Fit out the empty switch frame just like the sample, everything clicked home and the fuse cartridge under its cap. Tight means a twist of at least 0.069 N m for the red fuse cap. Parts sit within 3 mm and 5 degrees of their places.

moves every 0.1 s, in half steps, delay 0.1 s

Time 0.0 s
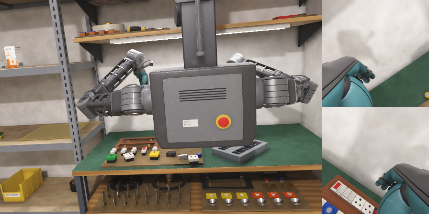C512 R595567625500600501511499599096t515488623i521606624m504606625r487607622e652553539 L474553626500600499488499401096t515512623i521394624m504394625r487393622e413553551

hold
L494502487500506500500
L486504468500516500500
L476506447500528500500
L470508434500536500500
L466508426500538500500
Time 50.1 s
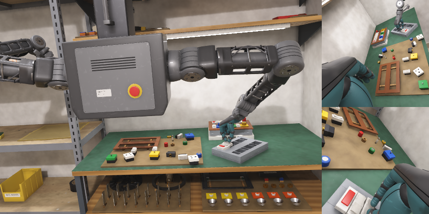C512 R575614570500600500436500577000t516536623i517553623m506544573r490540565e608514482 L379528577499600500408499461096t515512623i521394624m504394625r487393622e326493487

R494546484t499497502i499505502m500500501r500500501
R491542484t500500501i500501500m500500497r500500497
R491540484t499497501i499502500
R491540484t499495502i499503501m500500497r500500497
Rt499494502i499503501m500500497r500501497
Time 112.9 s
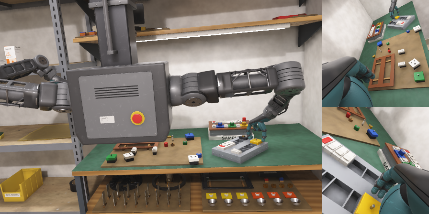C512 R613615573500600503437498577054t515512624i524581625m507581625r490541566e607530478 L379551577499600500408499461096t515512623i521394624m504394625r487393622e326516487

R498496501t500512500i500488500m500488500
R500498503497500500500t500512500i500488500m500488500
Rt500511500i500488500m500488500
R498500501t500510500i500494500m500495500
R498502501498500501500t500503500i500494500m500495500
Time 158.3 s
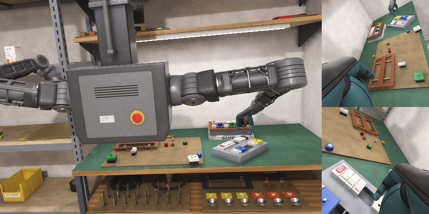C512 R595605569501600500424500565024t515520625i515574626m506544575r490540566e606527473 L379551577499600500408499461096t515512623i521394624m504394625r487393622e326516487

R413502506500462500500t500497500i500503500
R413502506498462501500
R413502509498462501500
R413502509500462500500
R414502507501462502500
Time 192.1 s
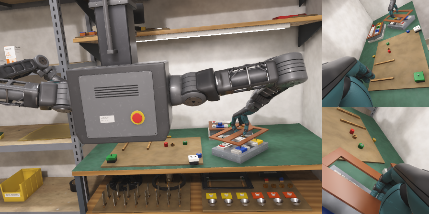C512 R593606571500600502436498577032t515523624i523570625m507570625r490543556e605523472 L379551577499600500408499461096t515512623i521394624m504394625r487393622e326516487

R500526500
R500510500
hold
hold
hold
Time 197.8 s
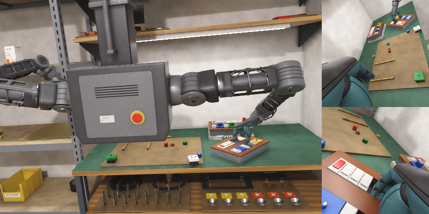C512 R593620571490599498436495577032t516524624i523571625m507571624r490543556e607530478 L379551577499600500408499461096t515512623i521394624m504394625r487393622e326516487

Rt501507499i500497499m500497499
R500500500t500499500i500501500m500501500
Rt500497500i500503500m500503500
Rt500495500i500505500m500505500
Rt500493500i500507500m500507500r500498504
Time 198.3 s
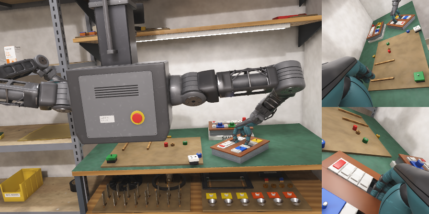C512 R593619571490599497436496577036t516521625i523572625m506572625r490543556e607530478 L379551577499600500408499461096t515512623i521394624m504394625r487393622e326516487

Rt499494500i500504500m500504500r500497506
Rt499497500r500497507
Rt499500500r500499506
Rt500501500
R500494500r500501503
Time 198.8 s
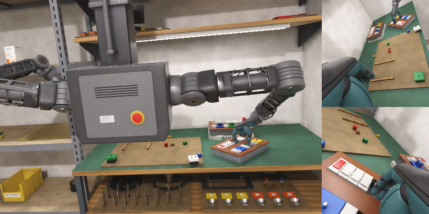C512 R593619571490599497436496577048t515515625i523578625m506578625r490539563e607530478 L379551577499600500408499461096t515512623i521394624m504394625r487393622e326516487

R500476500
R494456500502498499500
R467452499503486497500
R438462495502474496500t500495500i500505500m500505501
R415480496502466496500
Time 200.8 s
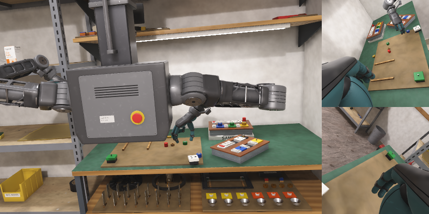C512 R515608568495599511403498478057t515511625i523583625m506583626r490540566e602555511 L379551577499600500408499461096t515512623i521394624m504394625r487393622e326516487

R408498494507462502500
R408498494507462502500
R407500495507462502500
R408498494505464503500
R408498494507464505500e432526574
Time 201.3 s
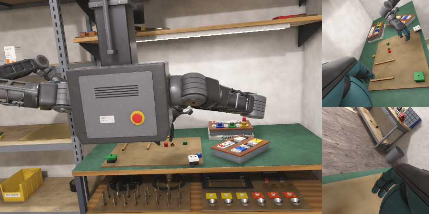C512 R493608567490598514414499448057t515511625i523583625m506583626r490540566e592565528 L379551577499600500408499461096t515512623i521394624m504394625r487393622e326516487

R408498494507462505500e426520574
R410498496505462506500
R408498497505462506500
R408498497505462506500
R408498494505462506500
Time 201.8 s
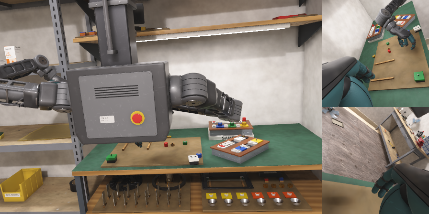C512 R468607566481597514437499422057t515511625i523583625m506583626r490540566e571571547 L379551577499600500408499461096t515512623i521394624m504394625r487393622e326516487

R408498494505462506500
R410498496504462507500
R408498497502464506500e399494536
R411500497502464506500e397490530
R415502496504466507500e402492521
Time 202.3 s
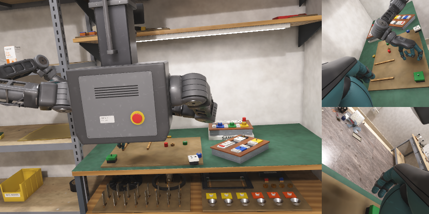C512 R444607565472595509468499405057t515511625i523583625m506583626r490540566e545573559 L379551577499600500408499461096t515512623i521394624m504394625r487393622e326516487

R426510497502470506500e413496511
R453522498501480504500e444502503
R482532500
R500526500
hold
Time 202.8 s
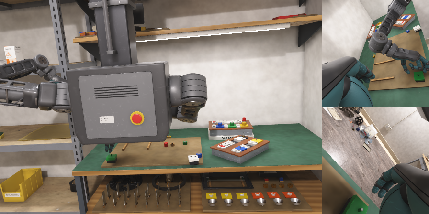C512 R428611564466594503489500401057t515511625i523583625m506583626r490540566e527572562 L378551577499600500408499461096t515512623i521394624m504394625r487393622e326516487

hold
hold
R500500500
R500504500
R497520500501498502500
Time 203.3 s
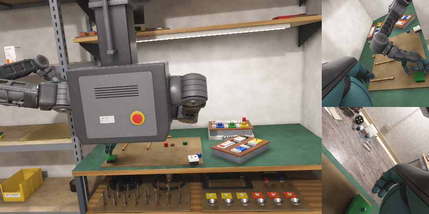C512 R428612564466594504489500401057t515511625i523583625m506583626r490540566e527573561 L379551577499600500408499461096t515512623i521394624m504394625r487393622e326516487

R497536500
R499542498
R499538498
R500524500
hold
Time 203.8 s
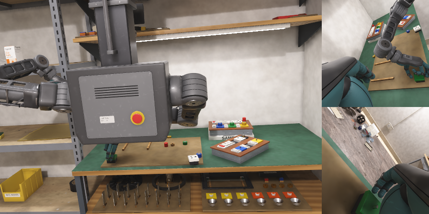C512 R428621564466594504490500401057t515511625i523583625m506583626r490540566e527576560 L379551577499600500408499461096t515512623i521394624m504394625r487393622e326516487

hold
Rt500506500i500494500m500494500
Rt500504500i500498500m500498500
Rt501517498i500492499m500492498r500500498
Rt500504500i500495500m500494500r500499500
Rt500503500m500495500
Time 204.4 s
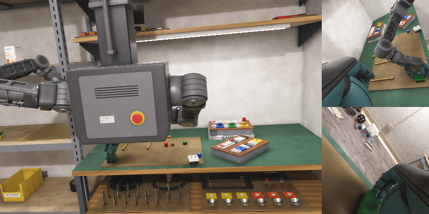C512 R428621564466594504490501401047t515517624i523579625m506579625r490540566e527577559 L379551577499600500408499461096t515512623i521394624m504394625r487393622e326516487

Rt500507499i500496500m500497500
Rt502526493i499490498m499491497r500501498
Rt504539486i499482496m499484494r500500497
R500496500t504539486i498481496m499482494r500500497
R500476500i498479495m500481493r500500497
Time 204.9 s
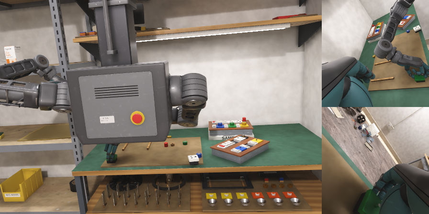C512 R428621564466594504490501401039t515522624i523576625m506576625r490540564e527577559 L379551577499600500408499461096t515512623i521394624m504394625r487393622e326516487

R506456500500502500500t503534488i498481496m500482494r500500497
R531452500502512499500t503531490i499483496m500484495r500500497
R564462498500524500500t502526492i499486497m499487496r500500497e582492498
R588476499500534500500t502523494i499488498m499489497r500501497
R597488499500536500500t501520495i499489498m499490497
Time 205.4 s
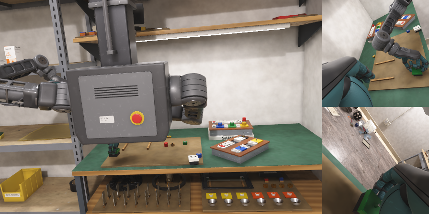C512 R436612564466594509478501402039t515521624i524576625m506576625r490540559e542574559 L379551577499600500408499461096t515512623i521394624m504394625r487393622e326516487

R595496498497538500500t501518496i499490499m500491498r500501498
R595496498497538500500t501517496i499491498m500492498r500501499
R597496499500538500500r500501499
R597496499500538500500t501520495i499490498m500491498r500501499
R595496498498538501500t502524494i499488498m500489497r500501499e603478430
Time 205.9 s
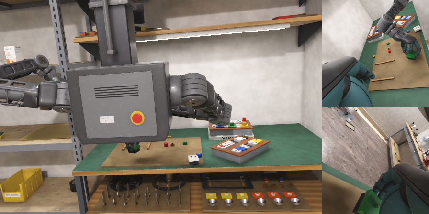C512 R460610564470594519449501414040t515521624i523576625m506576625r490542557e566575548 L379551577499600500408499461096t515512623i521394624m504394625r487393622e326516487

R595496498498538501500t502526493i499486498m500487497
R597496499499538498500r500501500
R597496499499538498500
R595496501500538500500t502525493
R597496499500538500500
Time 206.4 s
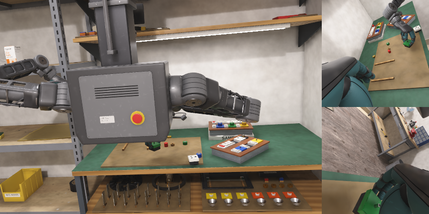C512 R488609563479594528420500440039t515521624i524575625m507576625r490543556e595565521 L379551577499600500408499461096t515512623i521394624m504394625r487393622e326516487

R597496499500538500500t502523494i499488498m499489497
R595494501500538500500t502522495i499489498
R595494501500538500500t502521495m499490497
R595496501500538500500
R597496499500538500500t502520495i499490498
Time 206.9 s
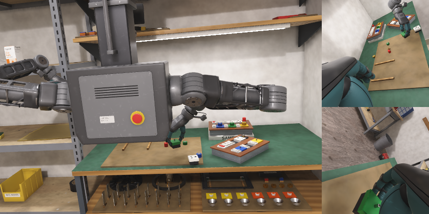C512 R511608563488594533405500468039t515521624i524576625m506575625r490543556e606551500 L379551577499600500408499461096t515512623i521394624m504394625r487393622e326516487

R597496499500538500500m500491497
R595496501500538500500t501520495
R595496501500538500500t501522495i499489498m500490497
R596496502500538500500t501523494i499488498
R596496502500538500500t501524494m500489497e485446439
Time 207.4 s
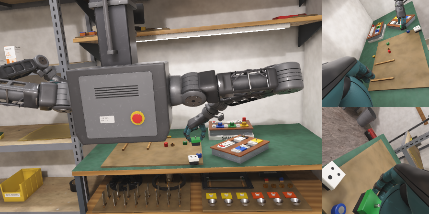C512 R537606563500594535400499503040t516521624i523576625m506575625r490543556e607529479 L379551577499600500408499461096t515512623i521394624m504394625r487393622e326516487

R595494501500538500500
R595494501500538500500t502524494
R597496499499538498500
R596496502499538498500
R595496501500538500500
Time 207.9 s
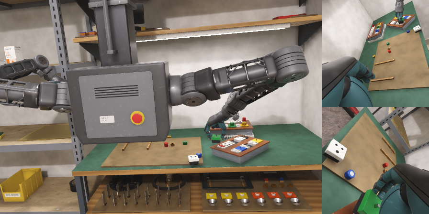C512 R563605563512594533407499537039t515521624i524576625m507576625r490543556e602517466 L379551577499600500408499461096t515512623i521394624m504394625r487393622e326516487

R595496501502538499500
R596496502502538499500
R595496501500538500500
R588500501500536500500
R575506502502530499500
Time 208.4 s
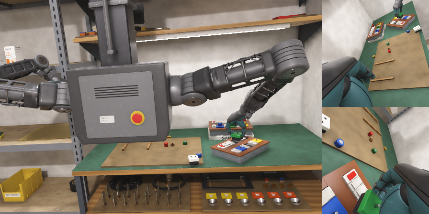C512 R589604563522594527425498566039t515521624i524576625m507576625r490543556e599513459 L379551577499600500408499461096t515512623i521394624m504394625r487393622e326516487

R545522501500518500500
R518532500500508500500
R503526500
hold
hold
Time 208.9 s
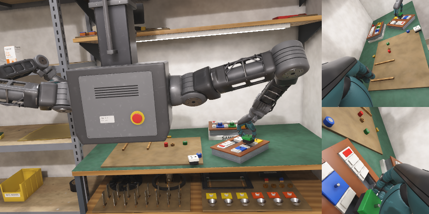C512 R599609563526594524436498577039t515521624i524576625m507576625r490543556e600514460 L379551577499600500408499461096t515512623i521394624m504394625r487393622e326516487

hold
R500514497
R500528494498502501500
R499526496
R500518497
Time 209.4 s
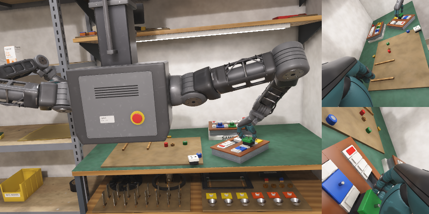C512 R600612562526594523437498577039t515521624i524576625m507576625r490543556e600515461 L379551577499600500408499461096t515512623i521394624m504394625r487393622e326516487

R500516500t503523494m499489497
R500516500
hold
R500504500
hold
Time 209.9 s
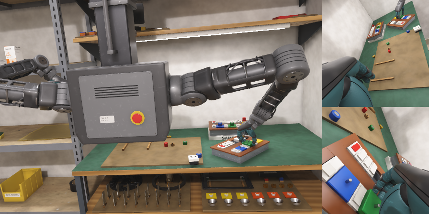C512 R599616562525594523437498578039t516521624i523576625m506575625r490543556e601517462 L379551577499600500408499461096t515512623i521394624m504394625r487393622e326516487

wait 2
Rt502518496i499491498m500492498
Rt500506499i500497499m500497499
Rt500499500i500501500m500501500
Rt500497500i500503500m500503500
Rt500495500i500505500m500505500
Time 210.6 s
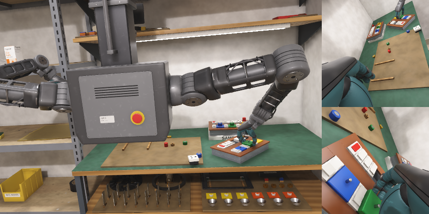C512 R599616562525594523437498578043t516519624i523577625m506577625r490543556e601517462 L379551577499600500408499461096t515512623i521394624m504394625r487393622e326516487

Rt500493500i500507500m500506500r500498504
Ri500507500m500503500r500499505
Rt500497500i501506500r500499505
Rm500499500r500499505
R500500500i501503501r500499505
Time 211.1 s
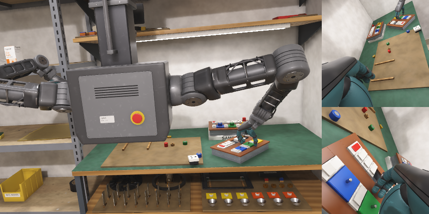C512 R600616562525594523437498578056t515512624i523584625m506582625r490542561e601517463 L379551577499600500408499461096t515512623i521394624m504394625r487393622e326516487

R500498500i500501501r500499504
R500492500
R500486500i500499500
R500484500i500496500
R500484500
